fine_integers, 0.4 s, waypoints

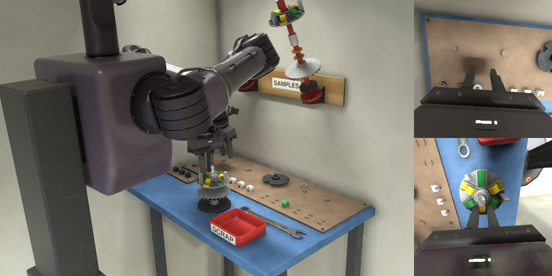R 432 91 961, -1 0 -100, -99 12 1, 18. L 663 213 924, 21 -3 -98, -12 -99 0, 34. Base. Camera -411 -786 1472, 66 68 -31, 70 -71 -5
43169,9110,96148,20775,-23514,-82,1785,66274,21271,92358,31053,-1929,3350,3396,0,0,0

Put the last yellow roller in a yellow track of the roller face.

43098,9065,97020,20775,-23512,-53,1785,66261,21287,92364,31049,-1928,3352,3396,-10,7,2
